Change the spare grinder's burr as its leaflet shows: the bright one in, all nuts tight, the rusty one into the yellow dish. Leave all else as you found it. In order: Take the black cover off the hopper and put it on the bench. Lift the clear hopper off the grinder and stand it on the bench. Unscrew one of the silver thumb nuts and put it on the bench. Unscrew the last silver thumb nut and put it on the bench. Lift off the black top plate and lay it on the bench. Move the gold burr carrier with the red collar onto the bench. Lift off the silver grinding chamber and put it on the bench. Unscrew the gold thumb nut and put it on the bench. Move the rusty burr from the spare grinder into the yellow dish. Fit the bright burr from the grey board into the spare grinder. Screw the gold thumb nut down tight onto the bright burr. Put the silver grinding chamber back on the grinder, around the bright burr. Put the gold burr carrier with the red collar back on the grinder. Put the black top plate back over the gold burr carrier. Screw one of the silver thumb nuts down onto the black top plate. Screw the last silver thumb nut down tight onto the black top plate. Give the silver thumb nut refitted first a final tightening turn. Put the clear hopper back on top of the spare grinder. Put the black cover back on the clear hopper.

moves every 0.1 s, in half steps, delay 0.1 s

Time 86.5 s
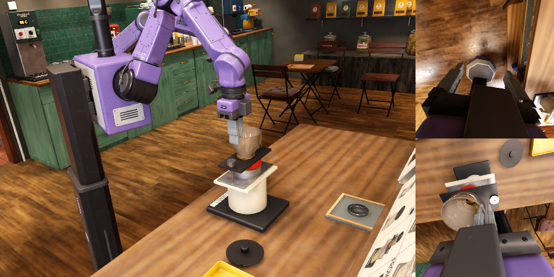C522 R513596473500600500438500422005e473497532 L514598646500600500552500415094e433520644

R500464500
R500454500
R500454500
R500468500e489498512
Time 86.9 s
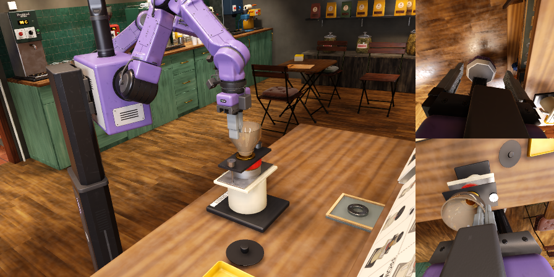C522 R513591473500600500438500422005e471497533 L514598646500600500552500415094e433520644

R498482499
hold
R500498500
hold
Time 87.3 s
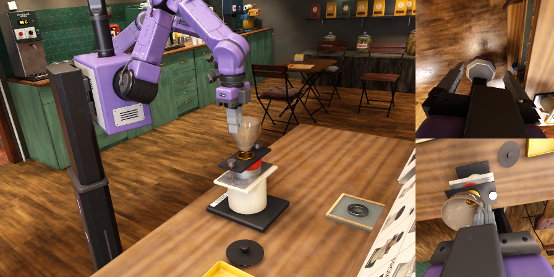C522 R513588473500600500438500422005e470496534 L514598646500600500552500415094e433520644

hold
R510498481
R521500455
R539500421
R550504395
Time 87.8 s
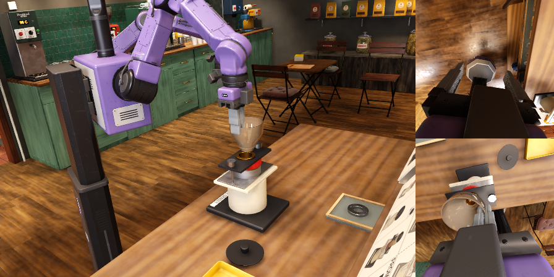C522 R515588469500600500438500422005e471497532 L514598647500600500552500415094e433520644

R558512381e564530400
R559530379e567542397
R551562394
R543592410
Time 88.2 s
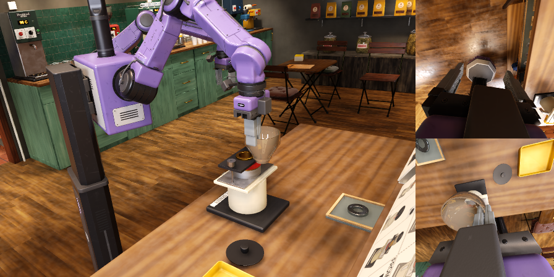C522 R524591451499600501438500422005e481501517 L514598646500600500552500415094e433520644

R537614425
R534624430
R533626432
R533628432
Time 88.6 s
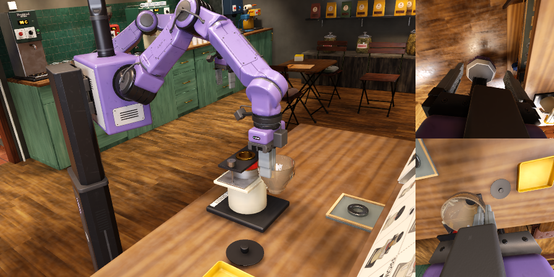C522 R531608438499600501438500422005e491511502 L514598646500600500552500415094e433520644

R533626434
R531622437
R523610451
R515594467e517578459
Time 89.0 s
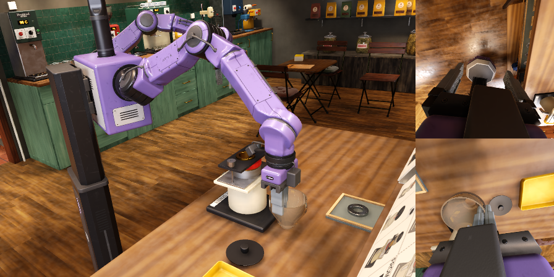C522 R536628428499600501438500422005e497527488 L514598646500600500552500415094e433520644

R507570483
R501548494
R500528500
hold
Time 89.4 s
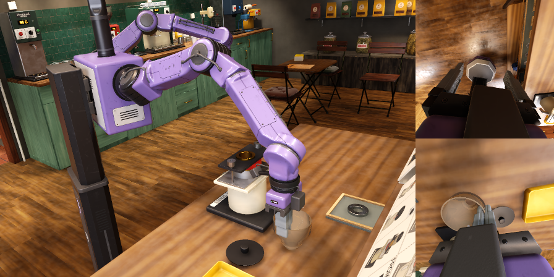C522 R537640425500600500438500422005e499537483 L514598646500600500552500415094e433520644

hold
hold
hold
R500500500500500500518
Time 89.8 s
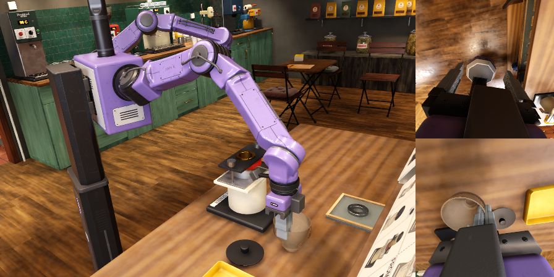C522 R537641425500600500438500422005e499538482 L514598646500600500552500415094e433520644

hold
hold
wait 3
R499478502
R499458502500502500500
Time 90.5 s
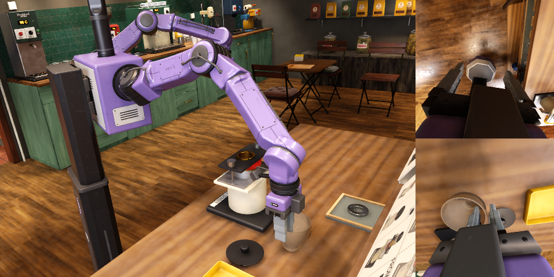C522 R537641425500600500438500422023e499539482 L514598646500600500552500415094e433520644

R495434509500510500500
R489426517500522500503
R483432525500534500500
R479446532500544500500
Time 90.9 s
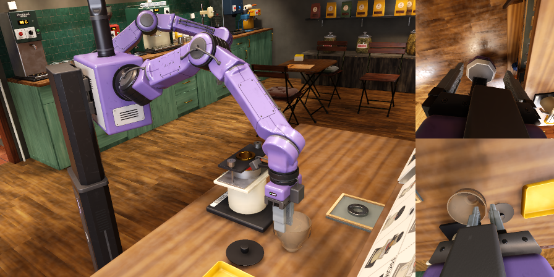C522 R537633426500600500434500425026e499533485 L514598646500600500552500415094e433520644

R475456534500548500500
R476462537500550500500
R475464534500550500500
R476464537502550501504
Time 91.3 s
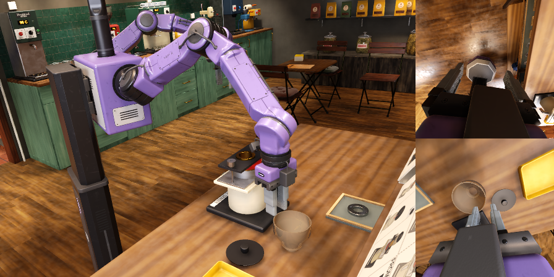C522 R533625431501600500418500443026e498525492 L514598646500600500552500415094e433520644

R476464537502550501500
R476464537502550501503
R475464534499550502500
R477464535500550500500
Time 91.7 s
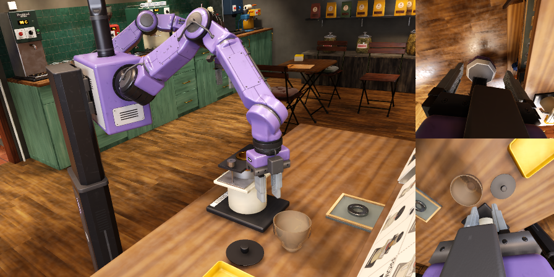C522 R529619437501600500405501468032e497519500 L514598646500600500552500415094e433520644

R476464537500550500500e495478552
R476462537502550501500
R474462536502550501500
R476464537502550501504
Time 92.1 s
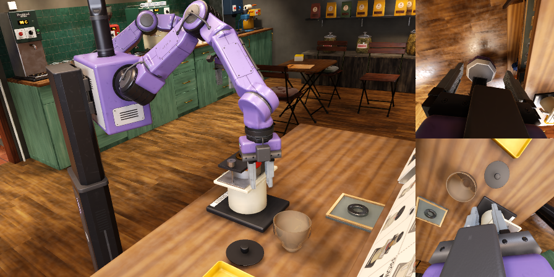C522 R526613442501600500400501496032e496515508 L514598646500600500552500415094e433520644

R476466537500550500500
R477468535500550500500
R477470535500548500500
R477472535502550501500
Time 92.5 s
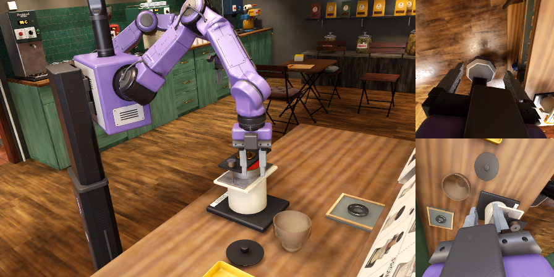C522 R522608448500600500403501524036e493511516 L514598646500600500552500415094e433520644

R476476537502550501500
R474482536502550501500e491494547
R474488536500550500500
R474492536500550500500
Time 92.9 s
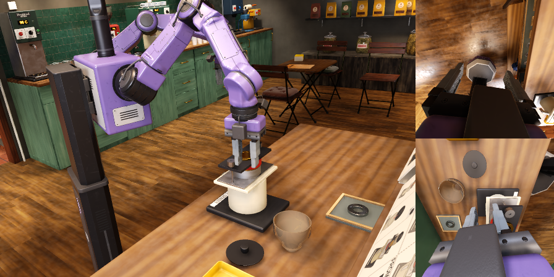C522 R518604454500600500413500550036e491509523 L514598646500600500552500415094e433520644

R477496535500550500500
R477498535502550501500
R477500535502550501500
R477500535502548501500
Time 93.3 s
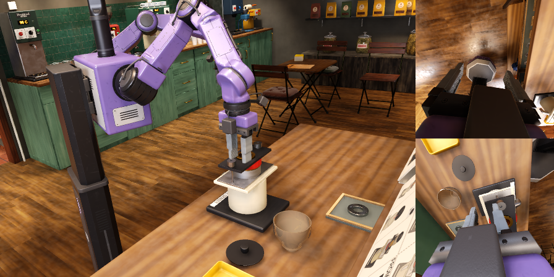C522 R514603460500600500431500572036e490509530 L514598646500600500552500415094e433520644

R478500534500546500500
R480500530500540500500
R483500525500532500500e496506529
R488500519500524500500
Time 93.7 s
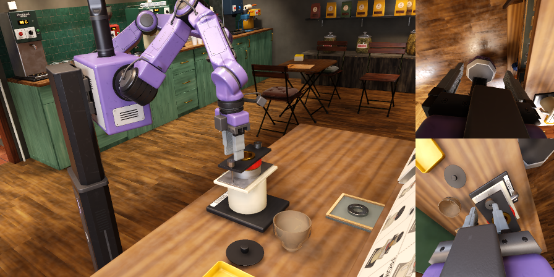C522 R511603465500600500451500587036e488508536 L514598646500600500552500415094e433520644

R493500510
hold
hold
hold
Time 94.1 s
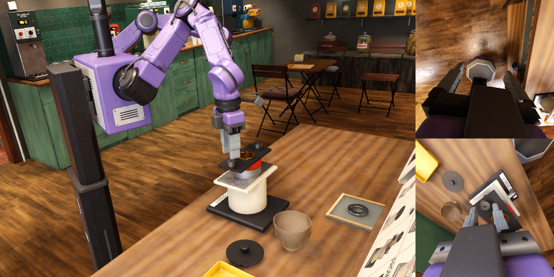C522 R509603467501600500461500592036e488509539 L514598646500600500552500415094e433520644

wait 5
R500510500
R499522502
R497532501
R498536499
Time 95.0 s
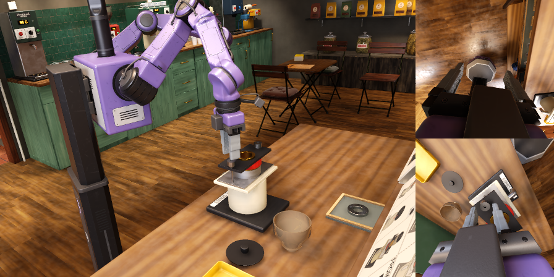C522 R509604467500600500461500592036e488509538 L514598646500600500552500415094e433520644

R500534500
R500528500
R500518500500502500500
hold
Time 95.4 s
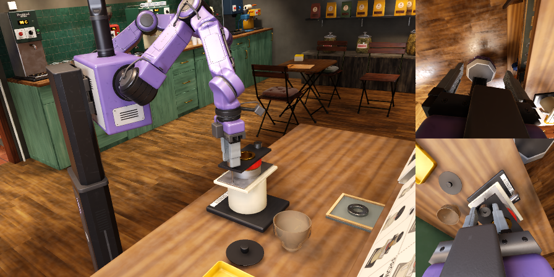C522 R509610467500600500461500592036e490511536 L514598646500600500552500415094e433520644

hold
hold
R500500500500500500464
hold
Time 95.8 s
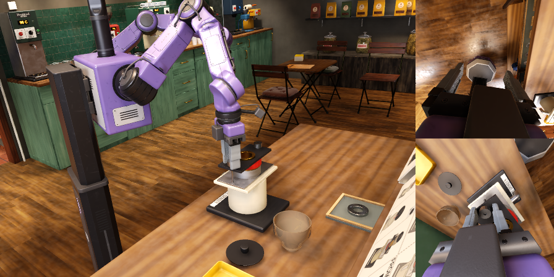C522 R509611467500600500462500592036e491511536 L514598646500600500552500415094e433520644

hold
hold
R500500500500492500500
R500500500500454500500
R500500500500410500500e492488489
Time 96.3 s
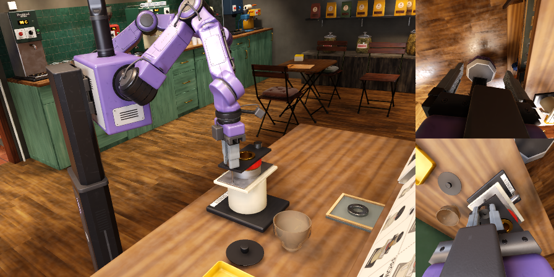C522 R509611467500600500461500592024e491511536 L514598646500600500552500415094e433520644

R500500500500376500500
R500500500500360500500
R500500500500354500500e479476475
R500500500500354500500
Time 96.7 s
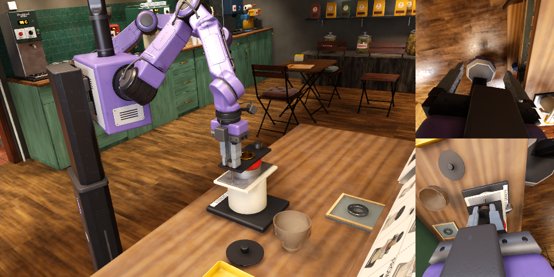C522 R509611467500600500417500556023e489508534 L514598646500600500552500415094e433520644

R500500500500352500500
R500500500500352500500e473472465
R500500500502352501500
R500500500502354501500
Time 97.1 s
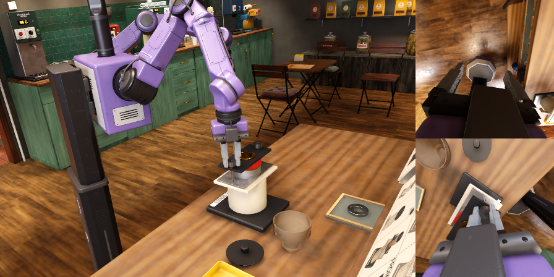C522 R509611467500600500402500478023e485504529 L514598646500600500552500415094e433520644

R500500500502354501500e464474456
R500500500500352500500
R500500500500352500500e469482464
R500500500500352500500e479486471
